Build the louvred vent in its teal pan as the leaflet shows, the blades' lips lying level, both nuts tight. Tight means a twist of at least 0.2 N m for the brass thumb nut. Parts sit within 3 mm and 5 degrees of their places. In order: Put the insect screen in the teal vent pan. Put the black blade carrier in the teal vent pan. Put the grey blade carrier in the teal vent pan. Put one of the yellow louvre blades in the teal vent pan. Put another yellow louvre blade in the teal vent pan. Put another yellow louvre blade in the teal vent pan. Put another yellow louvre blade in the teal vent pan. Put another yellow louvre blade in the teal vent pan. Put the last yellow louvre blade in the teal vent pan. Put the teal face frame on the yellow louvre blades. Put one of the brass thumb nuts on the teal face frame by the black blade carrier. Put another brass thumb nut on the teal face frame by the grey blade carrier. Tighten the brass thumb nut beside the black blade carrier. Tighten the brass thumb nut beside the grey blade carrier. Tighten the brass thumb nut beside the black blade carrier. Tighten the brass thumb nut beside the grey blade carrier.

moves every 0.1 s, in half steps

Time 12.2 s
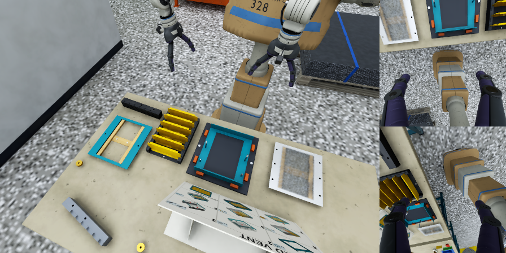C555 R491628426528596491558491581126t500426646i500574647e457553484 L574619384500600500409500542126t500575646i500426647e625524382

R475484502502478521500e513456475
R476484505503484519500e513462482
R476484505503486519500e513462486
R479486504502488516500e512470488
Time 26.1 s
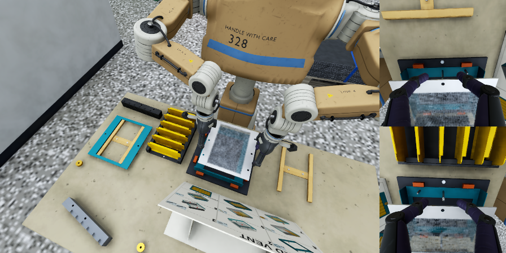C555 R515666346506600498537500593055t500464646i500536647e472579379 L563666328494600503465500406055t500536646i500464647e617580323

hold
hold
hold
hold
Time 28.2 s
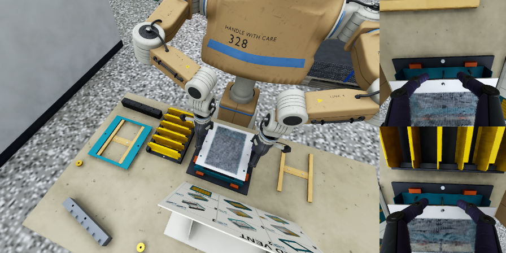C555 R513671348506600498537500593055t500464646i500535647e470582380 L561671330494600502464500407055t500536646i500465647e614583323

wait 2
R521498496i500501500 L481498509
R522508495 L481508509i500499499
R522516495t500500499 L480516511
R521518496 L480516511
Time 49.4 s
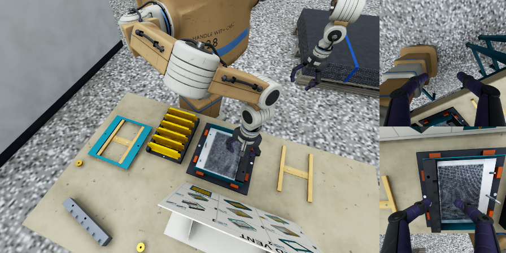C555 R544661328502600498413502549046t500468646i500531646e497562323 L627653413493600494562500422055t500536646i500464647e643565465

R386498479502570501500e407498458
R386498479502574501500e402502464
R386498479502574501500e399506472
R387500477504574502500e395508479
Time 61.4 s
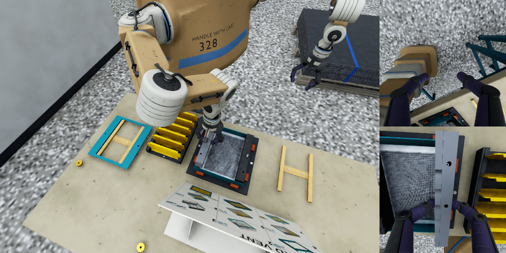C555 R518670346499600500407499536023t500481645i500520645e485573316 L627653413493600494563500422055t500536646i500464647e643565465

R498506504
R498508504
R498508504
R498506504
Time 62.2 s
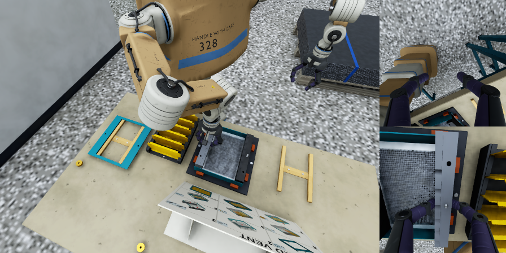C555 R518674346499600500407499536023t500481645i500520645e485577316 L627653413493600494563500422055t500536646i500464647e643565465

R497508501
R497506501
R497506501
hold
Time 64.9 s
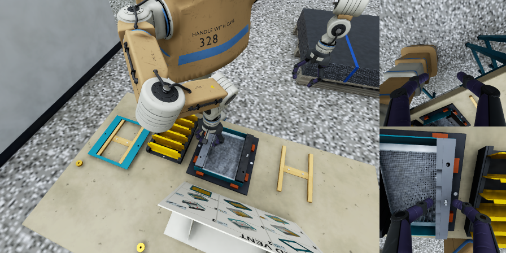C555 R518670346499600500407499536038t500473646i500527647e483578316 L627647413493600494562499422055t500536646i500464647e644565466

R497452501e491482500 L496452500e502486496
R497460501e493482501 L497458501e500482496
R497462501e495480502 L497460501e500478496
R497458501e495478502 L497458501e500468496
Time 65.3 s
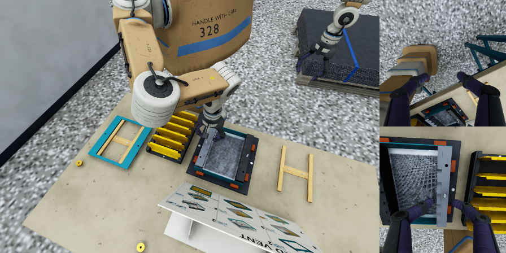C555 R518661346499600500407499536038t500473646i500527647e481574316 L627638413493600494563500422055t500536646i500464647e644561466

R497458501e495482502 L497460501e500462496
R499468502e494490504 L497468501e500468496
Re494502504 L495484502e500482496
R497496501498500499500
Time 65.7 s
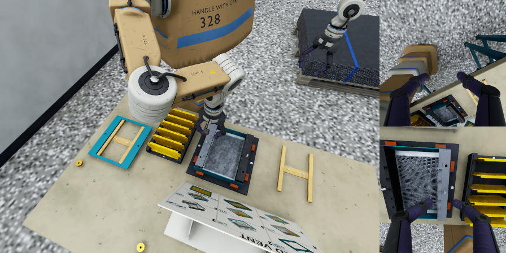C555 R518657346499600500407499536038t500473646i500527647e480572317 L627633413493600494562500422055t500536646i500464647e644555466

L497498501
R497496501
hold
Rt500506500i500495500 L497500501
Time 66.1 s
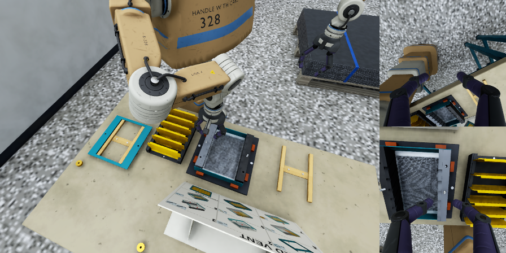C555 R518657346499600499407500536037t500473646i500527647e480572317 L627633413493600494562500422055t500536646i500464647e644555466

Rt500510500 L497516503e502504496
Rt500505500i500494500 L497538503e502506495
Rt500505500i500494500 L497560503e502510490
Ri500495500 L497572503e499522487
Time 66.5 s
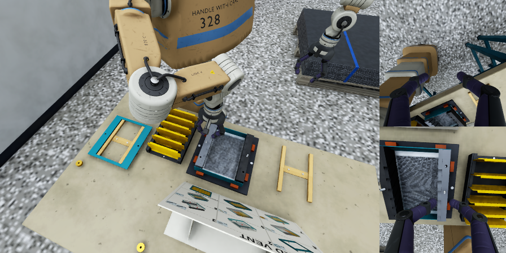C555 R518657346499600499407500536022t500481646i500520647e480572317 L627644413493600495562500422055t500536646i500464647e644556465

Rt500504499i500494498 L497560503e499524488
Rt500512495i500483493 L497544503
Rt500504499i500494498 L497520503
Rt500507497i500489496 L497504503
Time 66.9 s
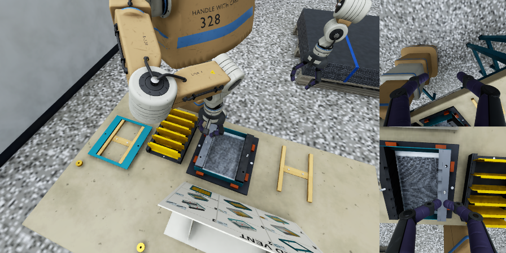C555 R518657346499600499407500536003t500489643i500509643e480572317 L627652413493600495563500422055t500536646i500464647e644561464

Rt500493503i500508504
hold
hold
hold
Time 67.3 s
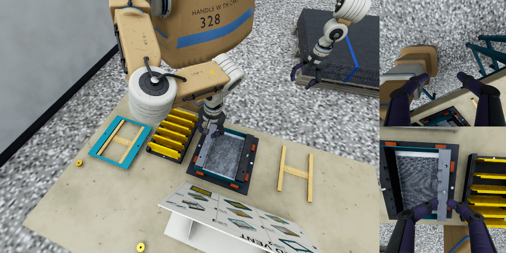C555 R518657346499600499407500536016t500483646i500516647e480572317 L627652413493600494563500422055t500536646i500464647e644561464

L496496500
hold
L496496500
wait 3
B500503495
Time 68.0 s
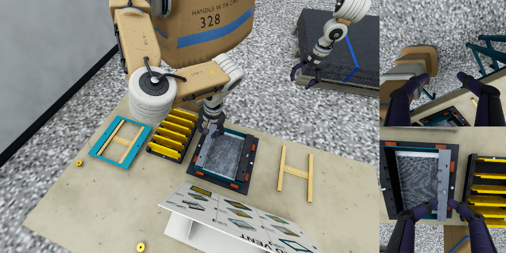C555 R518657346499600499407500536017t500483646i500516647e480572317 L627652413493600494562500422055t500536646i500464647e644561464

B501507485
B502512475
B503516465
B504521455
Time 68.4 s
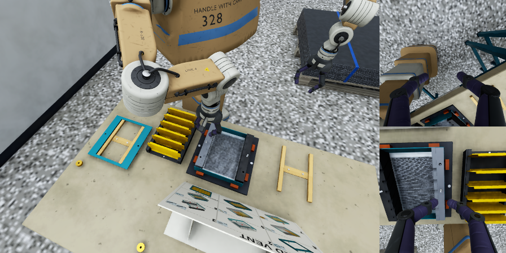C555 R516657349499600499410500543017t500483646i500516647e476572322 L629652406493600495556500417055t500536646i500464647e650561457

B505525446
B506529437
B507532432
B507535426
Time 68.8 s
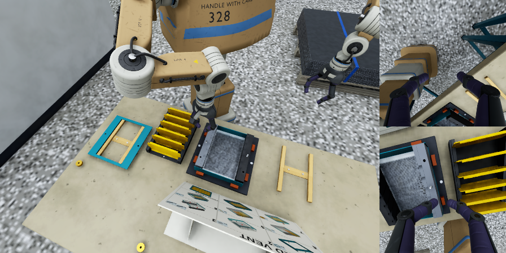C555 R512657355499600499420500560017t500483646i500516647e468572335 L634652390492600496539500408055t500536646i500464647e663561437

B507535424
B508537420
B509538418
B508537419
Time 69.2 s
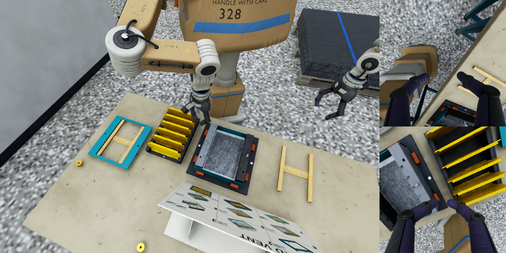C555 R508656364499600499436500577017t500483646i500516647e461572355 L636652369491600498516500401055t500536646i500464647e675561409

B508537420
B508535425
B507534428
B506531434
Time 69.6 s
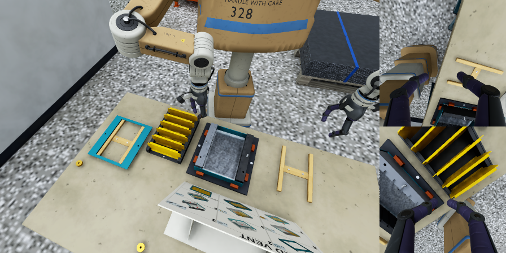C555 R507657373499600500455500589017t500483646i500516647e459572374 L632652350491600500494500400055t500536646i500464647e679561379

B506528440
B505523449
B504519458
B502515469
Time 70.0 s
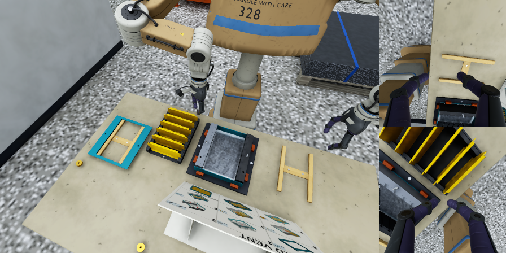C555 R507657378499600500468500595017t500483646i500516647e460572388 L628652337491600502480500402055t500536646i500464647e678561358

B501510480
B501505489
hold
hold
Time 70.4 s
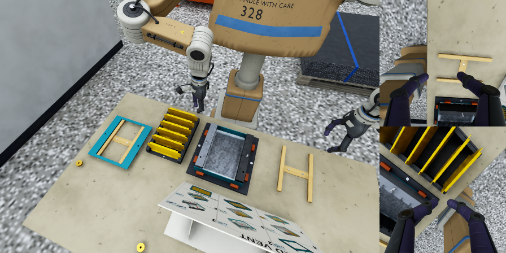C555 R507657380499600500471500596017t500483646i500516647e460572392 L627652335492600502477500403055t500536646i500464647e678561353

hold
hold
R494498493503514499500e501492498
R488500483504532500500e500480496
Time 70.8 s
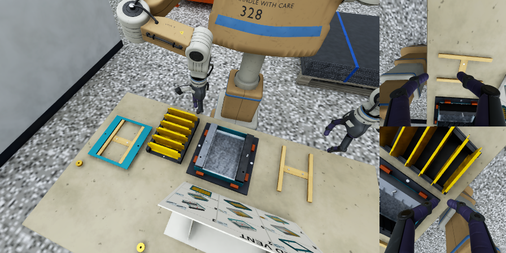C555 R507657378499600502477498597017t500483646i500516647e461572391 L627652335491600502477500403055t500536646i500464647e678561353

R480502471509552500500e502462490
R474502464512564499500e506456487
R472502459512570499500e508460488
R471502456512572499500e509482491
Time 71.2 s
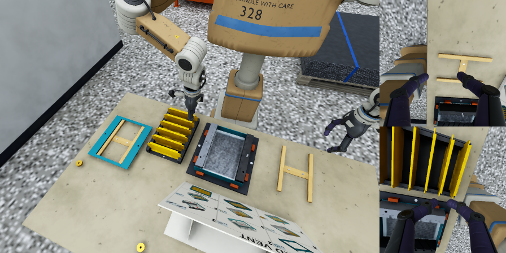C555 R502658370502600510524490597017t500483646i500516647e461563389 L627652335491600502477500403055t500536646i500464647e678561353

R471502456512572499500e507500494
R471502458513574499500e509502495
R472502461513572501500e515498491
R471502458511574500500
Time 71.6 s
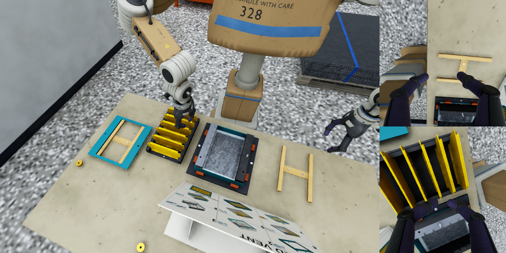C555 R496659361509598517570482569017t500483646i500516647e463563388 L627652335491600502477500403055t500536646i500464647e678561353

R472502459511572500500
R472504461513574499500
R473504463512572499500
R472504470511572500500
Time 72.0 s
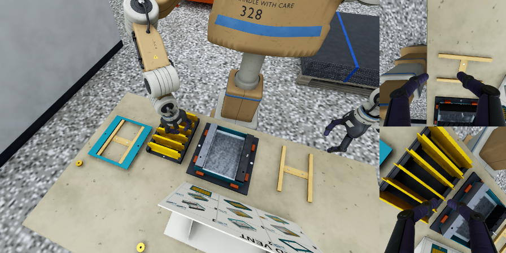C555 R490660352520596519595477521017t500483646i500516647e466567387 L627652335492600502477500403055t500536646i500464647e678561353

R473502477511572500500
R474502480513574501500e519510493
R474502484513572501500
R476502485511570500500
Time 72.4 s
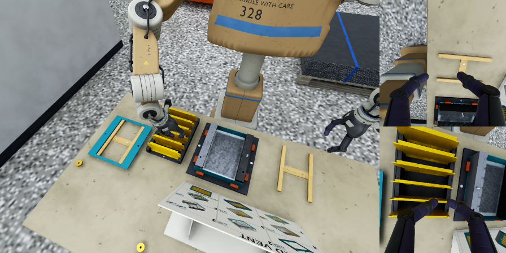C555 R485661347528595515592478466017t500483646i500516647e469569386 L627652335491600502477500403055t500536646i500464647e678561353

R478504490512572499500e498512505
R477504492512572499500
R476502494511574500500
R477502496513574501500
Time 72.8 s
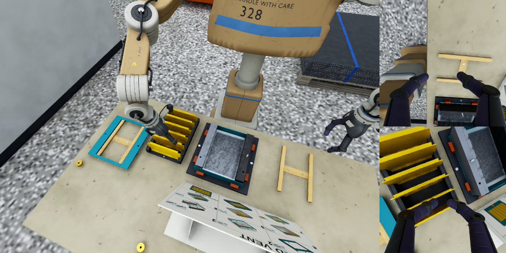C555 R480662344534594506561483422017t500483646i500516647e466572388 L627652335491600502477500403055t500536646i500464647e678561353

R479502497513574499500
R479502497512572499500
R477502496511572500500
R480502495513572501500
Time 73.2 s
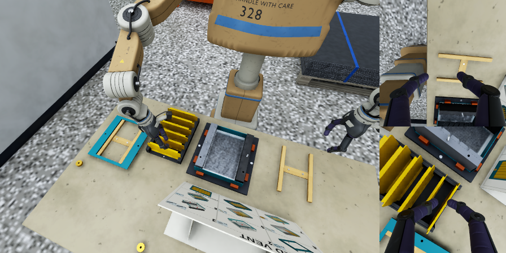C555 R476663342535594497519490402017t500483646i500516647e460576393 L627652335491600502477500403055t500536646i500464647e678561353

R482502496512572499500
R484500497510566498500
R486500498509554500500
R491500500506536501500
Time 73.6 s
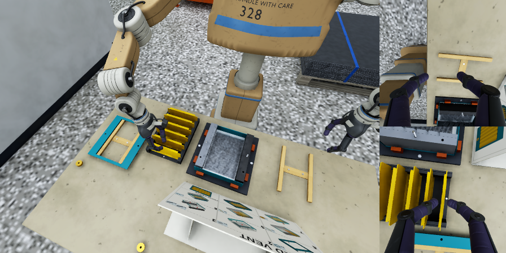C555 R472664340532594489468499405017t500483646i500516647e456579397 L627652335492600502477500403055t500536646i500464647e678561353

R497498501502518501500
R501498503500506500500
R500496504
hold
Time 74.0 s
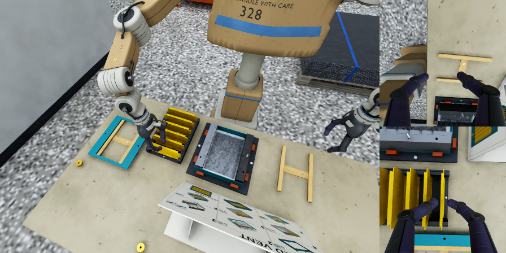C555 R471664340531594488463500407017t500483646i500516647e456580398 L627652335492600502477500403055t500536646i500464647e678561353

hold
hold
R505496504
R506496507
hold
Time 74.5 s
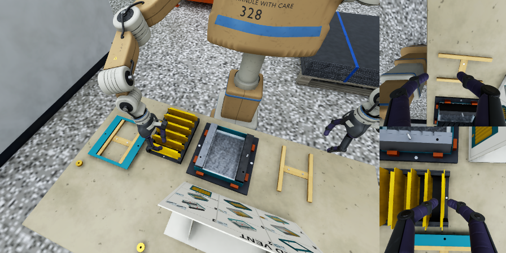C555 R472664340531594488464500407017t500483646i500516647e455580399 L627652335492600502477500403055t500536646i500464647e678561353

hold
hold
R502516501
R503534499
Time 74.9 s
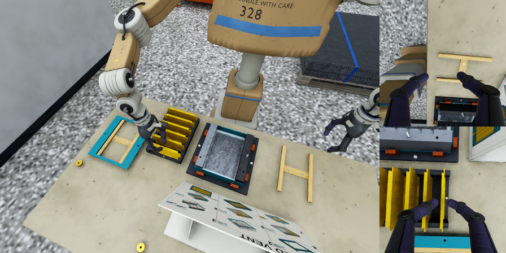C555 R472667340531594488464500407017t500483646i500516647e456580398 L627652335492600502477500403055t500536646i500464647e678561353

R503538499
R504534502
R503520503
hold
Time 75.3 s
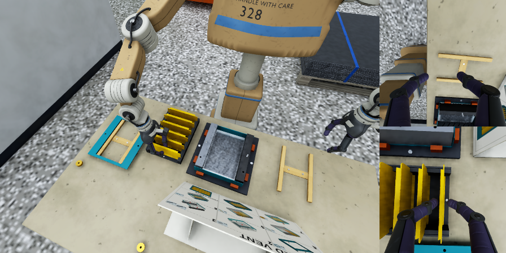C555 R472673339531594488464500407017t500483646i500516647e461583395 L627652335492600502477500403055t500536646i500464647e678561353

hold
Rt500505500i500495500
hold
Rt500505500i500495500
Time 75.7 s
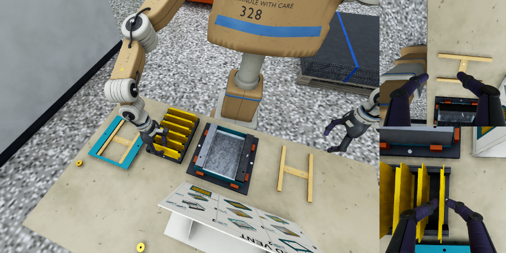C555 R472673339531594488464500407009t500487646i500513647e461583395 L627652335492600502477500403055t500536646i500464647e678561353

Rt500505500i500495500
Rt500505500i500495500
Rt500505500i500495500
hold
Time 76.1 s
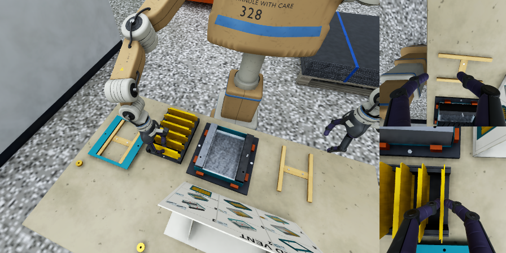C555 R472673339531594488464500407000t500492646i500508647e461583395 L627652335492600502477500403055t500536646i500464647e678561353

Rt500511494i500483491
R502498505t500522486i500467478
Rt500529479i500458466
Rt500528481i500460468
R502492505i500459468
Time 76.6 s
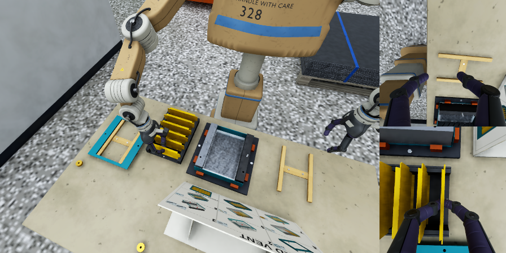C555 R472673339531594488464500407000t500495644i500506646e461583395 L627652335492600502477500403055t500536646i500464647e678561353

R502472505
R504450506
R511428505496500500500
R524420506489498504500
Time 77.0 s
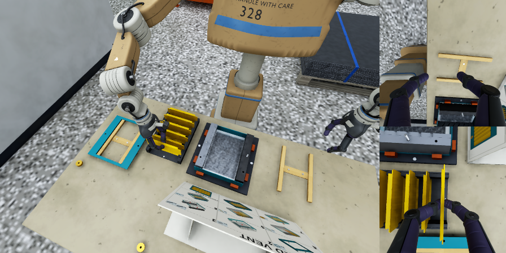C555 R473662339530594485463497407000t500495644i500506646e455581399 L627652335492600502477500403055t500536646i500464647e678561353

R546446505476500513500
R567480502463500518500
R585494501454500519500
R605500501446500522500e499550541
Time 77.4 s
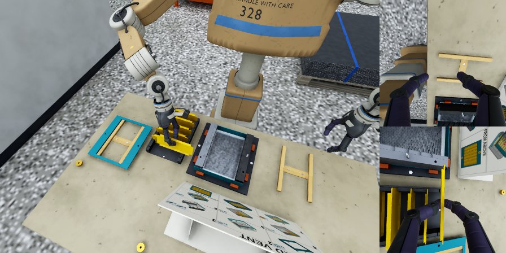C555 R488658338517590459466466412000t500495644i500506646e447585411 L627652335492600502477500403055t500536646i500464647e678561353

R617504504441500524500e516562533
R602504513452502518500e524560524
R581504519467502514500e527548514
R572504520473500512500e527538503
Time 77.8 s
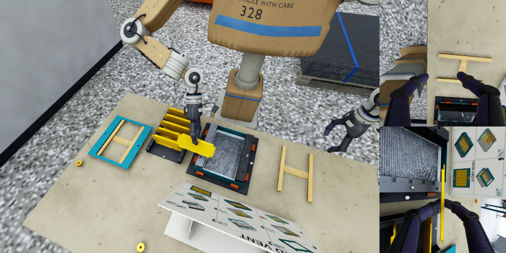C555 R508659340505575434472437428000t500495644i500506646e452597416 L627652335491600502477500403055t500536646i500464647e678561353

R573504524476500509500e531526485
R577506535481500507500e544514456
R577504539485500509500e564492417
R574504540488500508500
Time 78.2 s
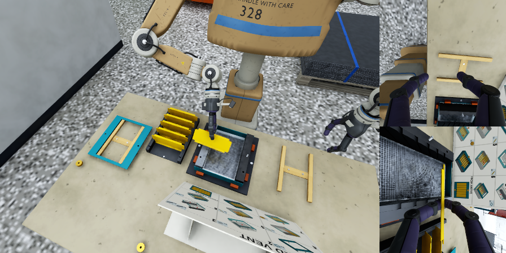C555 R524660347501566425475428435000t500495644i500506646e461600408 L627652335492600502477500403055t500536646i500464647e678561353

R569504542491500505500
R567504541494500504500
R568504544494500504500e620450420
R568502544491500505500e599464451
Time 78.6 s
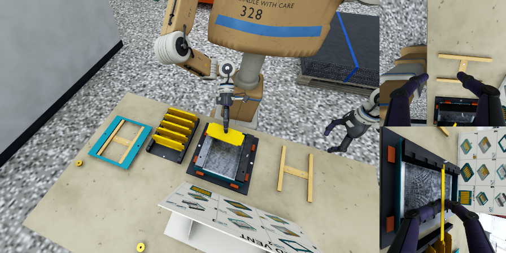C555 R538661355500563422476424439000t500495644i500506646e486590386 L627652335491600502477500403055t500536646i500464647e678561353

R554504531e561500486
R527516508e509528513
R507518494499500502500e483528519
R496510494e482516511
